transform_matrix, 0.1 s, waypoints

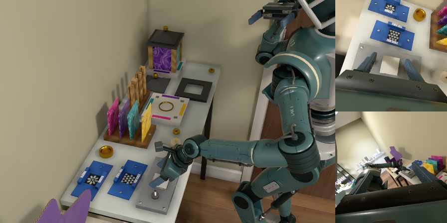R 219 77 441, 0 100 -7, 97 -1 -25, 110. L 278 589 61, 55 24 -80, 41 -91 1, 78. Base. Camera -253 1165 974, 50 -59 -63, -76 -65 0
right matrix: 0.247 0.969 -0.003 0.219 0.068 -0.014 0.998 0.077 0.967 -0.247 -0.069 0.441; gripper: 0.110
left matrix: 0.726 0.414 0.549 0.278 0.340 -0.910 0.237 0.589 0.598 0.015 -0.802 0.061; gripper: 0.078
base: 0.000 0.000 0.000

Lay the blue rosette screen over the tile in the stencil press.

left matrix: 0.726 0.411 0.551 0.311 0.339 -0.911 0.233 0.613 0.598 0.018 -0.801 0.082; gripper: 0.084
